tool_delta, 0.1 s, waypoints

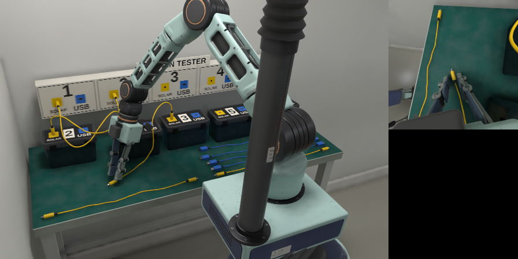R -234 753 953, -23 94 -26, -73 1 68, 24. Camera 795, 2 52 85, 100 -4 0

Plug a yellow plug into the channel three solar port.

R498500514500500500500
